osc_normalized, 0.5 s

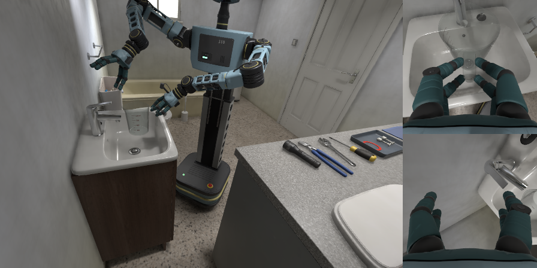R 586 -301 422, 74 -20 -64, -62 17 -77, 112, tips 19 -66 131, 19 66 131, -19 66 131, -19 -66 131. L 447 -161 248, 43 -62 -65, -83 -56 -2, 16, tips 19 15 131, 19 -17 131, -19 -17 131, -19 15 131. Camera 1171 380 695, -79 -30 -54, -41 90 11

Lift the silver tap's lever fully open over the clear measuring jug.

[-0.004, 0.002, -0.290, 0.000, 0.000, 0.000, -1.00, 0.000, 0.000, 0.000, 0.000, 0.000, 0.000, 0.000, 0.000, 0.000, 0.000, 0.000, 0.000, -0.001, 0.001, -0.291, 0.000, 0.000, 0.000, 0.98, 0.000, 0.000, 0.000, 0.000, 0.000, 0.000, 0.000, 0.000, 0.000, 0.000, 0.000, 0.000]
